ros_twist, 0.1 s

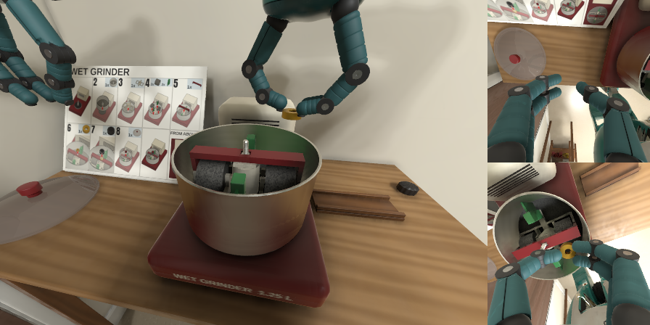R 394 -72 224, -1 0 -100, -52 -86 0, 14, tips 0 -18 130, 12 13 131, -12 13 131. L 438 243 244, 1 0 -100, -21 -98 -1, 22, tips 0 20 146, 12 -19 147, -12 -19 146. Base. Head -2 32. Camera 197 -4 277, 85 -4 -53, -4 -100 0

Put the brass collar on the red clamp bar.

right_twist: {linear: {x: 0.035, y: 0.150, z: -0.026}, angular: {x: -0.01, y: 0.02, z: 0.91}}
right_gripper: {position: 0.000}
right_thumb: {thumb_x: 0.000, thumb_y: 0.000, thumb_z: 0.000}
right_index: {index_x: 0.000, index_y: 0.000, index_z: 0.000}
right_middle: {middle_x: 0.000, middle_y: 0.000, middle_z: 0.000}
left_twist: {linear: {x: 0.000, y: 0.000, z: 0.000}, angular: {x: 0.00, y: 0.00, z: 0.00}}
left_gripper: {position: 0.022}
left_thumb: {thumb_x: 0.000, thumb_y: 0.000, thumb_z: 0.000}
left_index: {index_x: 0.000, index_y: 0.000, index_z: 0.000}
left_middle: {middle_x: 0.000, middle_y: 0.000, middle_z: 0.000}
cmd_vel: {linear: {x: 0.000, y: 0.000}, angular: {z: 0.00}}
head: {pan: 0.00, tilt: 0.00}
